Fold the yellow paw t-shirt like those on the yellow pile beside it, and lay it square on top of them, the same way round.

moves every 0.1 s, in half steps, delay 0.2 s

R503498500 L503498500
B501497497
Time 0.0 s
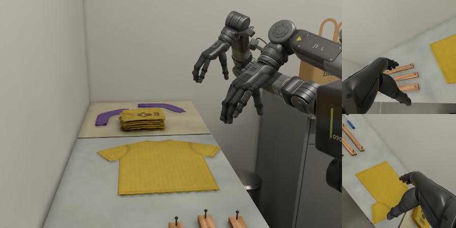C518 R541569560500600500410500456096t515488623i521606624m504606625r487607622l472604602e586572625 L550572466500600500590500544096t515512623i521394624m504394625r487393622l472396602e620544416

B502488488
B503475476
R499500507 L499498507 B504463464
B505453455
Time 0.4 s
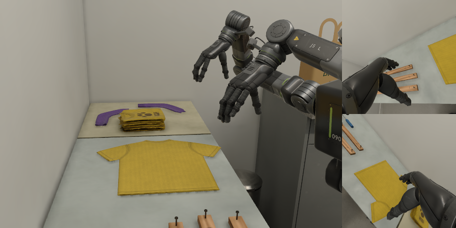C518 R541568564500600501409500458096t515488623i521606624m504606625r487607622l472604602e587572627 L548572470500600500591500542096t515512623i521394624m504394625r487393622l472396602e618544418

B506447449
B506445446
B506445445
B506447448
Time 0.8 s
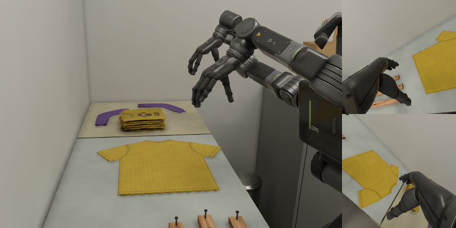C518 R538569599500600500404500471096t515488623i521606624m504606625r487607622l472604602e592572651 L532573504500600500596500529096t515512623i521394624m504394625r487393622l472396602e598544441

B505453454
B504462463
B503473473
B502484485
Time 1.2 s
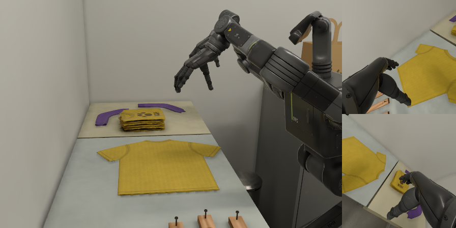C518 R541569635500600499401500485096t515488623i521606624m504606625r487607622l472604602e602572680 L522572542500600499599500516096t515512623i521394624m504394625r487393622l472396602e577544470

hold
hold
hold
hold
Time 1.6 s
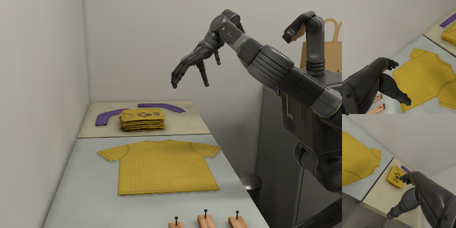C518 R543568644500600500401500488096t515488623i521606624m504606625r487607622l472604602e606571690 L520572552500600500599500512096t515512623i521394624m504394625r487393622l472396602e570544481

hold
hold
hold
hold
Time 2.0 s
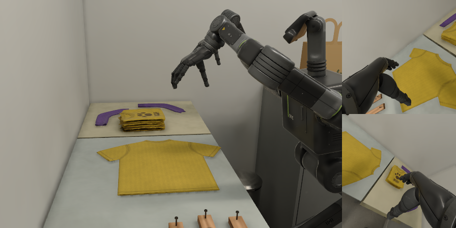C518 R543569644500600500401500488096t515488623i521606624m504606625r487607622l472604602e607572689 L520572552500600500599500512096t515512623i521394624m504394625r487393622l472396602e570544481

hold
hold
R504506484500498500500r500498500l500499501 L507506487500502500500r500502500l500501501
R504514470500496500500t500507502i500497501m500498500r500496500l500497501 L511514474500504500500t500493502i500504501m500502500r500504500l500503502
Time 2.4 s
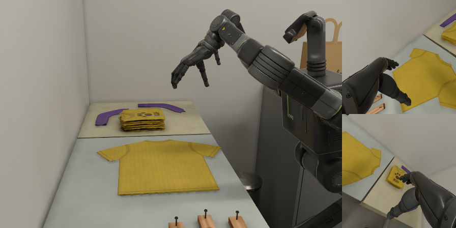C518 R543569643500600500401500488096t515488623i521606624m504606625r487607622l472604602e607572690 L520572551500600500599500512096t515512623i521394624m504394625r487393622l472396602e570544481

R505522455500494500500t500502501i500498501r500498500l500499501 L515522461500504500500t500498501i500502501r500502500l500501501
R503524448500492500500t500506502i500497501m500498500r500496500l500497502 L516524457500506500500t500495501i500503501m500503500r500505500l500504502
R503528445500490500500t500521504i500488503m500492501 L517528456500506500500t500481503i500510502m500508500
R504532443500490500500t500505500i500496500m500495500r500496500l500499501 L517532453500508500500t500495500i500506500m500505500r500504500l500503501
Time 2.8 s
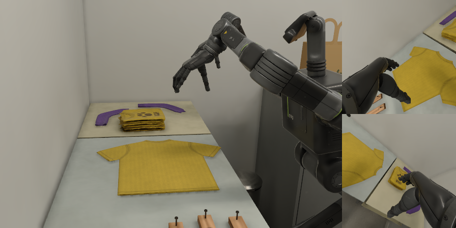C518 R543572637500600500401500485096t515491624i521604625m504605625r488603622l472602603e606571689 L522576547500600500600500510096t515509624i521397625m504395625r488396622l472398604e571546476

R504538440500490500500t500499499i500500499m500496500r500495500l500497502 L520538450500508500500t500500499m500505500r500505500l500501501
R504542438499490501500t500493498i500503498m500496500r500495500l500496502 L520540447500508500500t500506498i500500499m500505500r500505500l500502501
R506546436499490501500t500499499i500498498m500496500r500495500 L520544447500508500500t500499499i500504500m500505500r500505500l500502501e520530442
R506550436500488500500m500496500r500495500l500497501 L520548447500508500500i500505500m500505500r500505500l500503501e523532442
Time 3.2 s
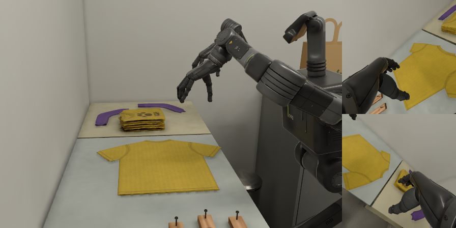C518 R543579626501600500402501479083t515499625i521594627m504599626r488598622l472599605e604571689 L525583537500600500600500504084t515502625i521404625m504402625r488403622l473404607e573551465

R506552436500488500500t500503500i500498498m500496500r500495500l501496502 L520552450501508499500t500496500i500505500m500505500r500505500l500504502e526534441
R506554436500488500500t500505500i500495499m500493500r500495500l501494502 L520554450501510499500t500494500i500504500m500505500r500505500
R506558439499488501500t500509500i500497500m500495500r500495500l500493502e479494491 L519556451500510500500t500495500i500505500m500505500r500505500l500506501
R507560440499486501500t500510500i500495500m500494500r500495500l500492501e479492491 L517556453500510500500t500494500i500507500m500507500r500507500l500507501
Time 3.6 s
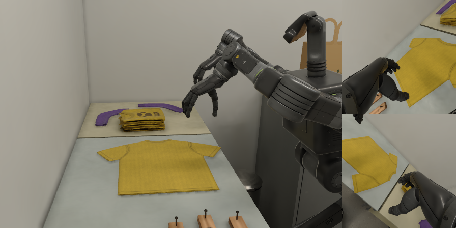C518 R544590614500600500404500471077t515500625i521591626m504593626r488591622l472594607e600570687 L529593527500600500600500498075t515499624i521409625m504409625r488409622l473408608e577558453

R507562443500486500500t500509500i500496500m500495500r500495500l500494501e473492488 L517558456500510500500t500490500i500505500m500505500r500505500l500506500
R507562446500486500500t500503500i500494500m500493500r500495500l500495500e470494488 L517560459500510500500t500494500i500506500m500507500r500507500l500505500
R506562450500488500500t500502500i500495500r500495500l500495500 L516560463500510500500t500491500i500505500l500505500
R508562455499488501500t500502500i500496500m500495500r500495500 L513558466500508500500t500497500i500505500m500505500r500505500l500505500
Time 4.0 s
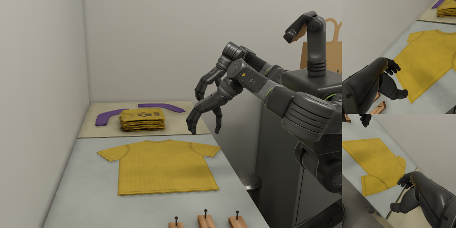C518 R545603602500600500408500462059t515511625i521585626m504586626r488585622l473584609e595568685 L532605518500600500600500491058t515489625i521416625m504416625r488416622l473416609e583566443

R508564457i500496500m500495500r500495500l500497500 L513560469500506500500t500497500i500505500m500505500r500505500l500505500
R506564462500496500500t500503500i500495500m500495500r500495500l500497500 L514560471t500497500i500505500m500505500r500505500l500504500
R505562466500498500500t500503500i500495500m500495500r500496500 L512558476500502500500t500496500i500505500m500505500r500505500
R506562470t500504500i500496500r500497500l500498500 L511558477t500496500i500504500m500504500l500502500
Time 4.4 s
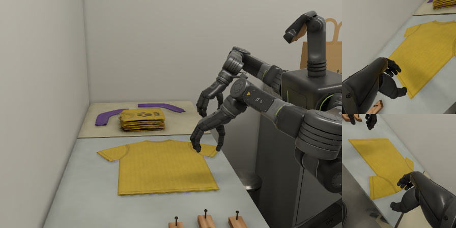C518 R546616593500600500410500456051t515513625i521579626m504579626r488579622l473579609e588568682 L534618511500600500599500486047t515484625i521423625m504423625r488423622l473423609e590574436

R506560473t500505500e461508477 L509558481t500496500m500501500e517522488
R504558476t500506499i500496499m500498499r500498500l500499500 L510554484t501487498i500507499m500504499r500501500
R504554479t501516497i500491498m500495498 L508550486t500499500i500501500m500501500l500501500
R505552483t500502500i500498500m500499500l500499500 L507546487t500497500i500503500m500502500r500501500
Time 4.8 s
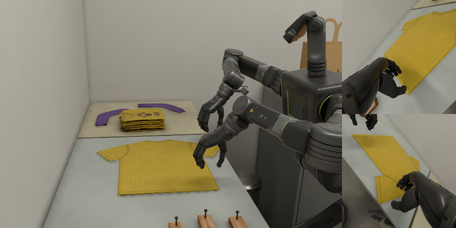C518 R546629587500600500411500455042t515518625i521575626m504575626r488575622l472577609e579570677 L536630507500600500599500485037t515479625i521428625m504427625r488427622l473425609e594580432

R505544486i500502501 L505540491t499504501i500498501m500500501
R507536490 L504532493i500499500
R506520494t500497500 L503520497
R503506497
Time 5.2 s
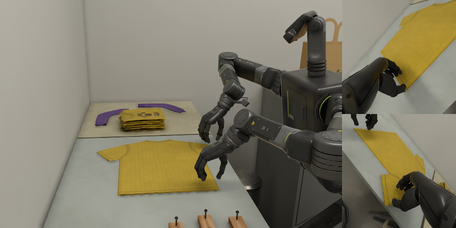C518 R547639583500600500411500455035t515522624i521572626m504573625r488574622l472576609e573574673 L537639505500600500599500485032t515476624i521430626m504429625r488428622l472426609e596585430

R501498499
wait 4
L503496500
R501496501
L503496500
hold
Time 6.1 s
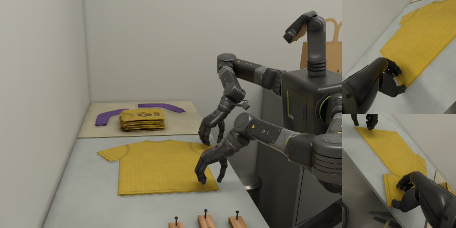C518 R547641583500600500411500455038t515520624i521573626m504573625r488574622l472576609e572575672 L537641505500600500599500485034t515477625i521429625m504429626r488428622l472426609e597586430

R503498500
hold
R501502499 L501502501
R500510500500500503500 L501508501500500503500
R500516500 L501516501
R501518501500500503500 L501520499499500504500
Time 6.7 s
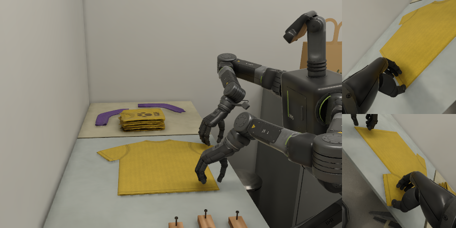C518 R547641583500600500411500455038t515520624i521573626m504573625r488574622l472576609e572575672 L537641505500600500599500485034t515477625i521429625m504429626r488428622l472426609e597586430

R503512500 L501518499
L503510500500500503500
hold
hold
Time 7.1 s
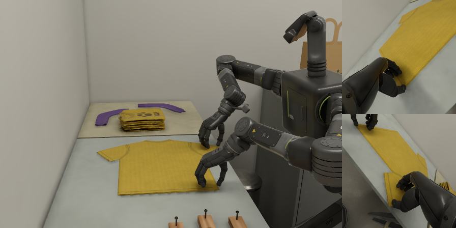C518 R547644583498600500411498455038t515520624i521573626m504573625r488574622l472576609e571578671 L537645505498600500599502485034t515477625i521429625m504429626r488428622l472426609e597588430

hold
R501502499499492501500 L501500501
R503506497499482501500 L501504501
R504508496500476500500 L501506501
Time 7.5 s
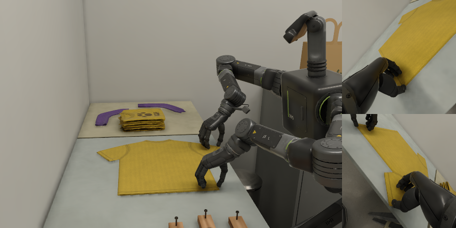C518 R547644583498600500411498455038t515520624i521573626m504573625r488574622l472576609e571578671 L537645505497600500599503485034t515477625i521429625m504429626r488428622l472426609e597589430

R504508496500472500500 L501506501
R504508496500474500500 L501508501499500501500
R503508497500478500500 Li500499500
R501506499500486500500 Lm500499499
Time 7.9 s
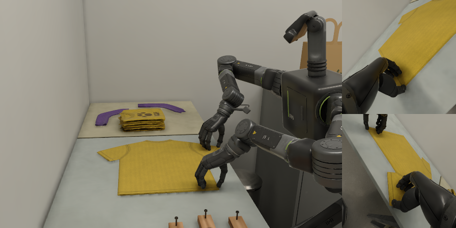C518 R548646582498600499418498442038t515520624i521573626m504573625r488574622l472576609e573578673 L537646505497600500599503485034t515478625i521429625m504429626r488428622l472426609e597589430

R500504500 L501506499
Ri501501500 Lt501500500m499499500
Rt499500501
Ri501501499
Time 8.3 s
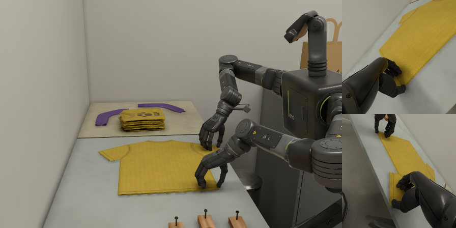C518 R548646581498600499425498434038t516520624i521573626m504573625r488574622l472576609e574578674 L537646505497600499599503485034t514477624i521429625m504429625r488428622l472426609e597589430

R501502501 L501504499t502501499m500501500
Lm501501500
Lt502501500
Ri499499501 L501504499r500502500l500502500
L503506500t500493500i500503500m500501500r500506500l500506500
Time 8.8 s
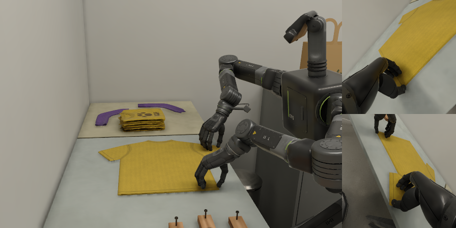C518 R548646581498600499425498434038t515521625i522574625m504573625r488574622l472576609e574578674 L537646505496600499599504485034t516478624i521429625m504429625r488428622l472426609e597589430

Lt500487498i500506499m500503499
R499504501 Lt501484497i500508499m500504499
Rt499499500 Lt501490498m500504499r500503500l500503500
Lt500499500i500503500m500503500r500503500l500503500
R501504501t498500499 Lt499504501r500504500l500504500
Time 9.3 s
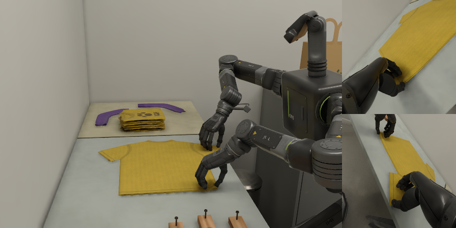C518 R548646581498600499425498434038t515521625i521573626m504573625r488574622l472576609e574578674 L537646505496600499599504485020t516467622i521434624m504432624r488434622l472431609e597590430

Lm500501501
Rt499503500i500498500m500499500r500496500l500496500 L501504499t499503501
R500504500t501511498i500493498m500497499r500493500l500493500 Lt500503501i500499500r500499500l500499500
R499502499t502524494i500487497m500494498 Lt500503502i500498501m500499501r500498500l500498500
